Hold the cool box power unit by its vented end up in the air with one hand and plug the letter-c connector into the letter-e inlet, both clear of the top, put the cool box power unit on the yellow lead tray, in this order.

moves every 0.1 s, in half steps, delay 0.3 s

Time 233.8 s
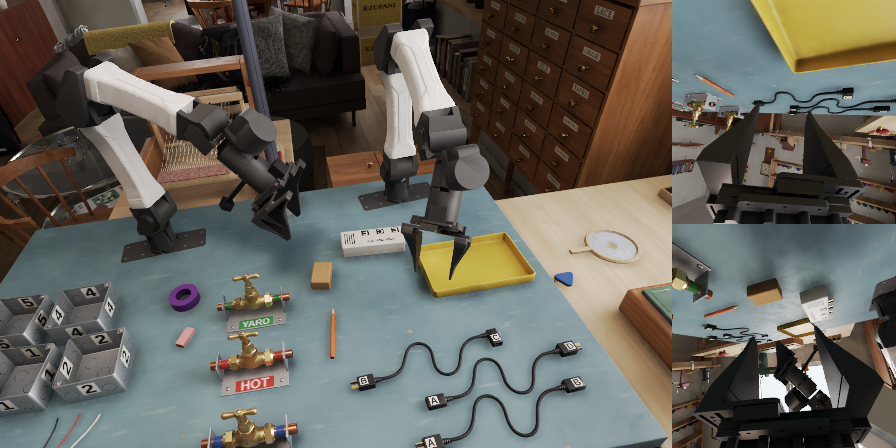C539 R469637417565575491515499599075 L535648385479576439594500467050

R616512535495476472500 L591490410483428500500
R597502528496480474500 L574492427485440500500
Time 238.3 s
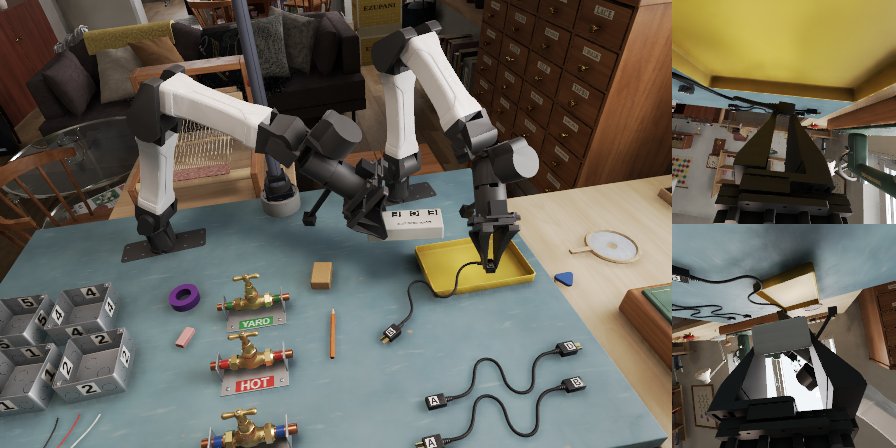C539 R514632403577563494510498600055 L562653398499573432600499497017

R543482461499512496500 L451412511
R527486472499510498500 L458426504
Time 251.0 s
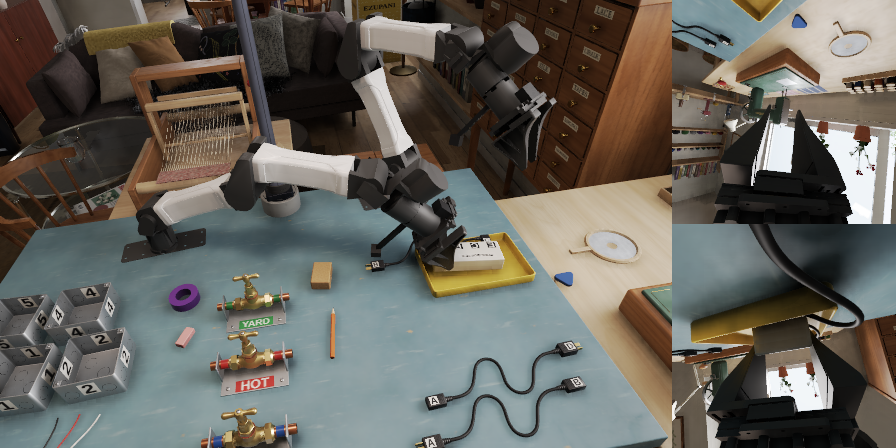C539 R545657410573568505497496600056 L583614424555566449569499572033

R484556498
hold
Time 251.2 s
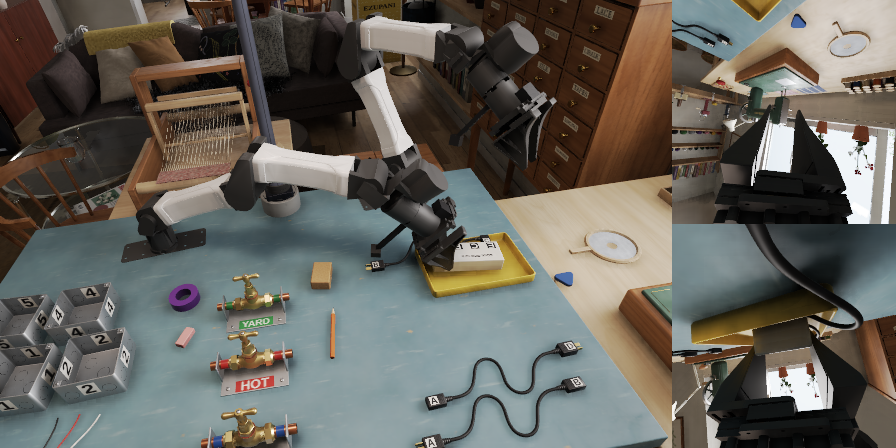C539 R545657410573568505497496600056 L583614424555566449569499573033

hold
R483552500
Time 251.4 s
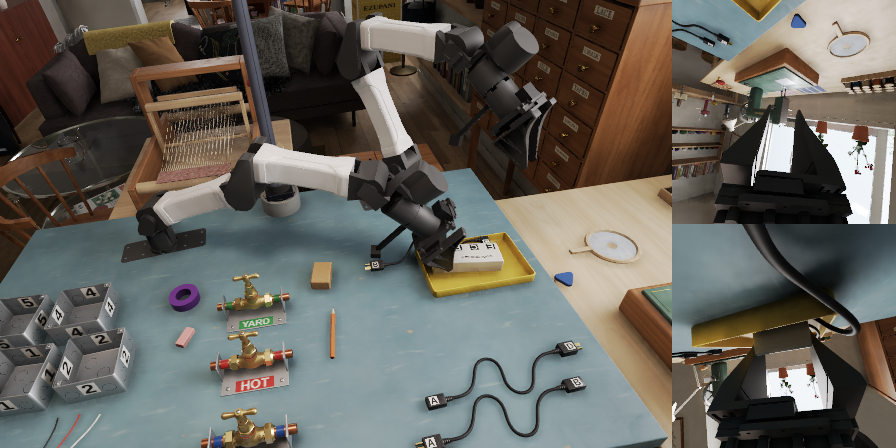C539 R545658410573569505497496600056 L583614424555566449569499573033

R483552500499498513514
hold
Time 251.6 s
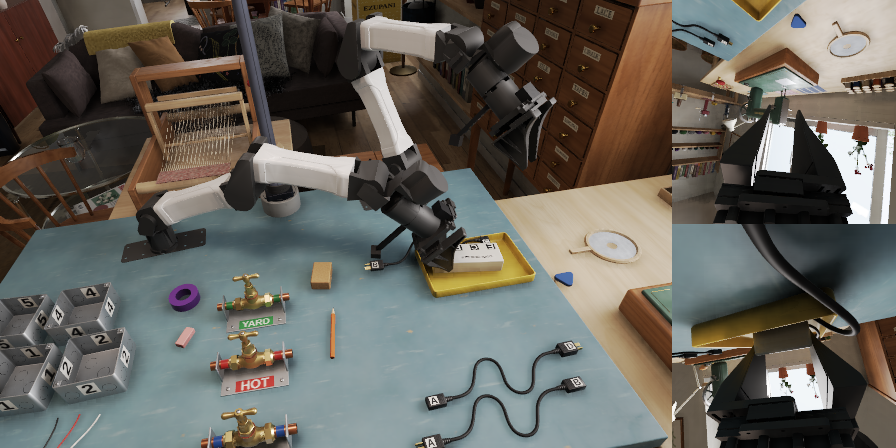C539 R545658410573568505497496600056 L583614424555566449569499573033

hold
hold
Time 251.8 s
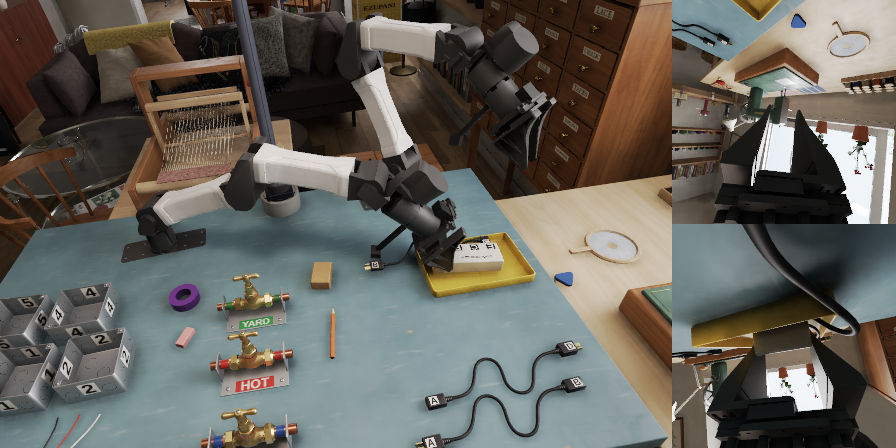C539 R545658410573568505497496600056 L583614424555566449569499573033

hold
hold
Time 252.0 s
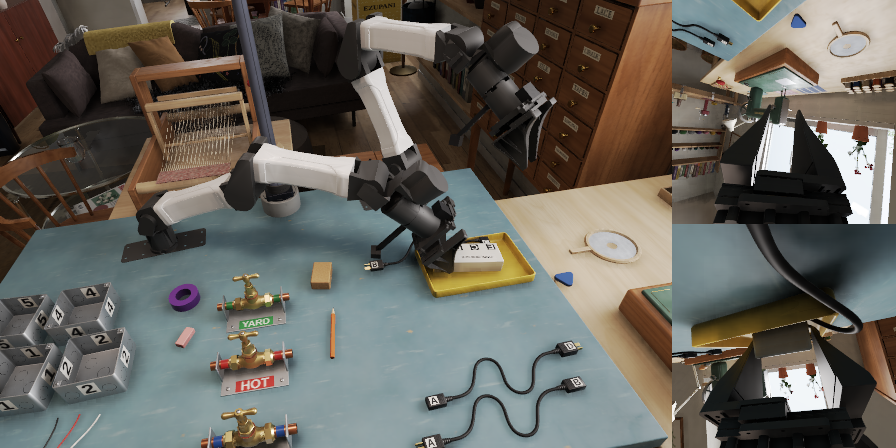C539 R545658410573569505497496600070 L583614424556566449569499573033

R486542502500500511500
R489502504500498504500
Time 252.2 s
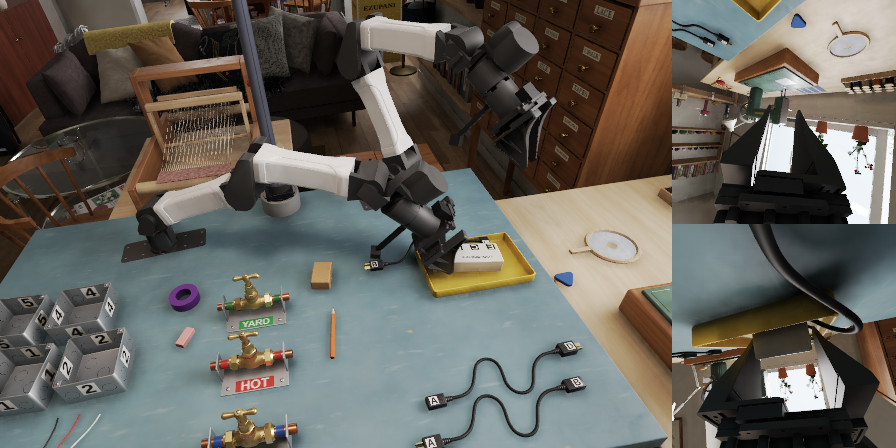C539 R545658410572569505497496600070 L583614424556566449568499573033

R488454507499494498500
R470406512500494496500
R451356513500492496500
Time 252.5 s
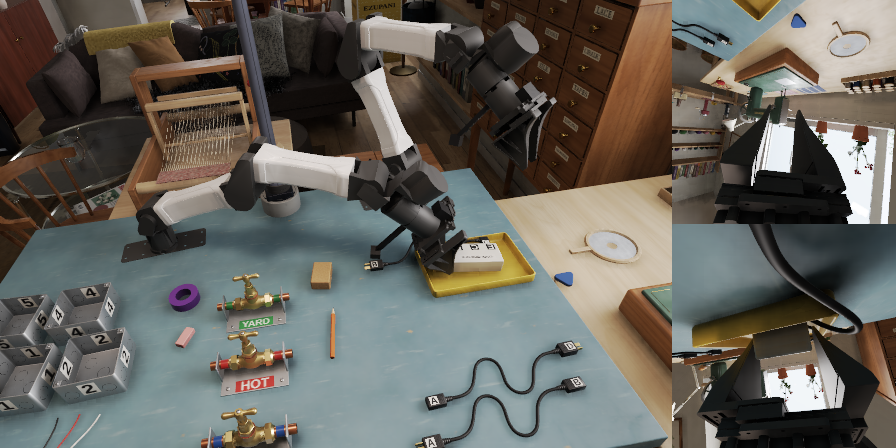C539 R545658410572569505497496600070 L583614424556566449568499573033

R430328513
R420312511
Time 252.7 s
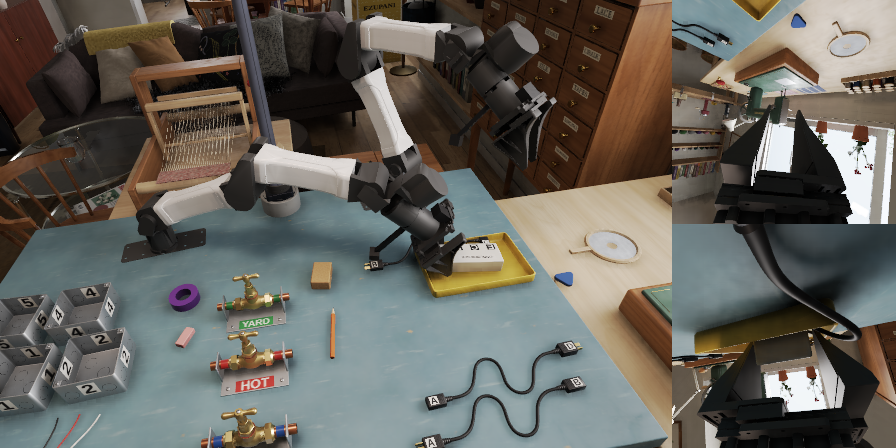C539 R544659410572569505496496600070 L583614424556566449568499573033

R417318508501494491500
R411344504
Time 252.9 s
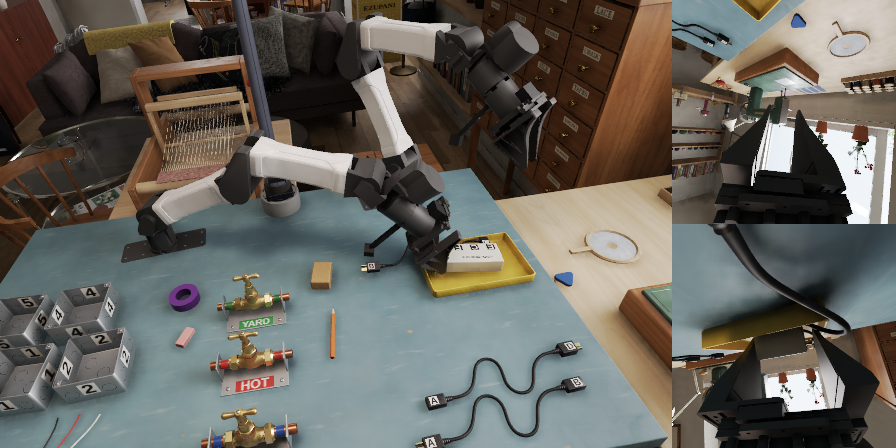C539 R541655410570571506496495600070 L583614424556566449568499573033

R415380498
R423416496
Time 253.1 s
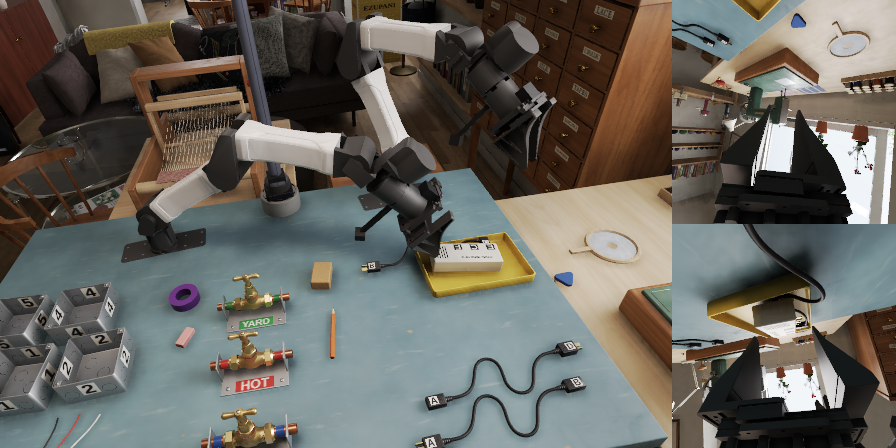C539 R536642411571570506495496600070 L583614424556566449568499573033

R439454499
hold
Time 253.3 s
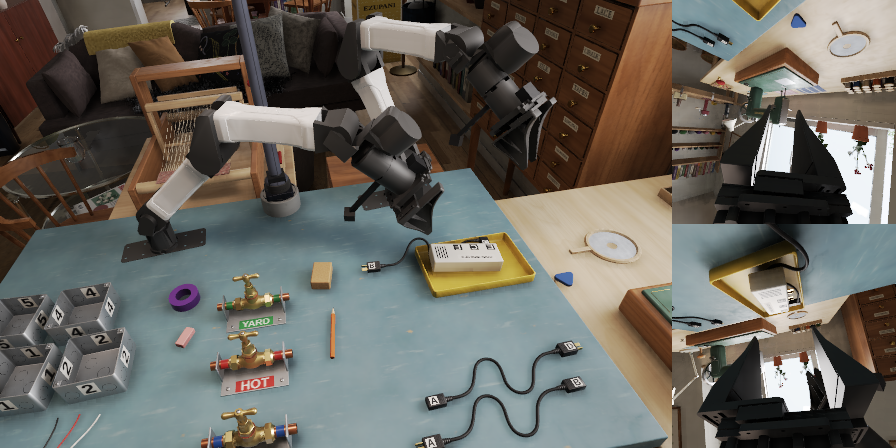C539 R531629411574567507494496600070 L583614424556566449568499573033

R471494508
hold
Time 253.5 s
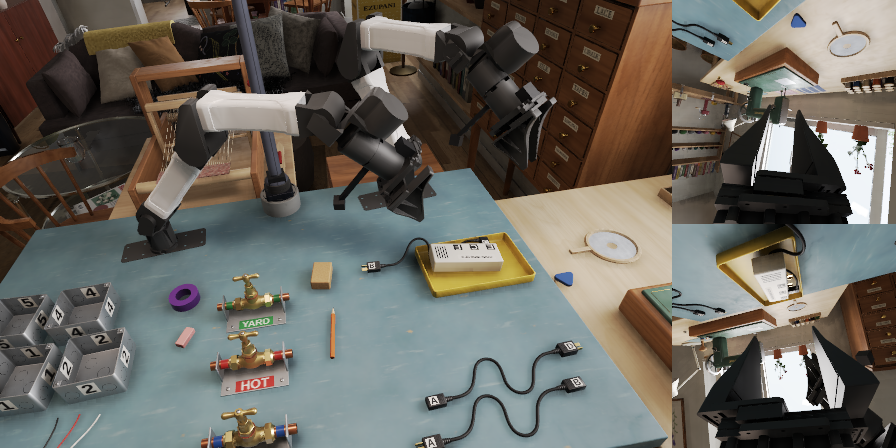C539 R527623410575566506495497600070 L583614424556566449568499573033

R483490505
hold
